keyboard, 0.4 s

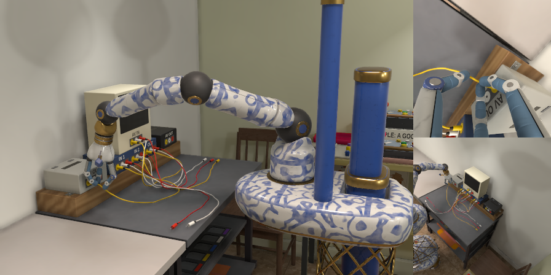R -381 503 1391, -24 96 10, -89 -26 37, 17, tips 0 -34 147, 7 -1 142, -7 0 145. Base. Camera 608, 0 25 97, 100 2 0

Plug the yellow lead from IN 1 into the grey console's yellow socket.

> z12 index 22 8 11 middle -18 6 6
